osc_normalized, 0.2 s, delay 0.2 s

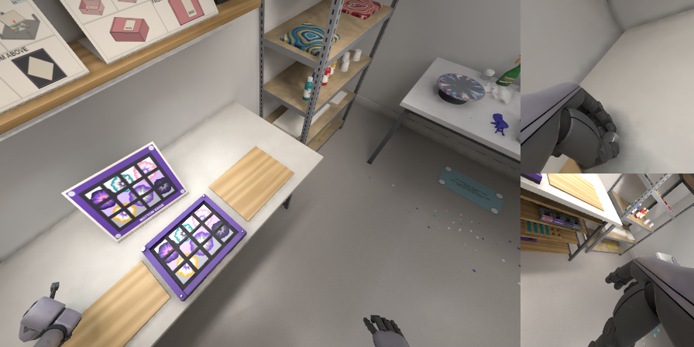R 213 -319 182, 0 -16 -99, 98 18 -3, 96, tips 15 -12 123, 26 105 124, 5 106 125, -16 106 122, -40 102 103. L 52 737 16, 0 5 -100, 51 -86 -4, 12, tips 14 -33 124, 22 -60 126, 5 -60 125, -11 -40 63, -27 -38 57. Base. Camera 228 14 956, 52 11 -85, 21 -98 0

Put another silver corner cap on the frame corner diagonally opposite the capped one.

[0.000, 0.000, 0.000, 0.000, 0.000, 0.000, -1.00, 0.000, 0.000, 0.000, 0.000, 0.000, 0.000, 0.000, 0.000, 0.000, 0.000, 0.000, 0.000, 0.000, 0.000, 0.000, 0.002, 0.006, 0.070, 0.000, 0.000, 0.000, 1.00, 0.000, 0.000, 0.000, 0.000, 0.000, 0.000, 0.000, 0.000, 0.000, 0.000, -0.003, -0.017, 0.000, 0.000, -0.006, 0.000, 0.000, 0.000]
